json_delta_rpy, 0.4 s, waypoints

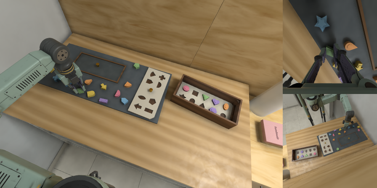R 586 307 36, 0 0 -100, 89 -46 0, 21. Base. Camera 321 -78 660, 48 12 -87, 33 -94 5

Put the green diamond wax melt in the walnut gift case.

{"arm": {"position": {"x": 0.3, "y": -4.1, "z": 21.8}, "rotation": {"roll": 0.0, "pitch": 0.0, "yaw": -0.5}, "grip": 0.00}}
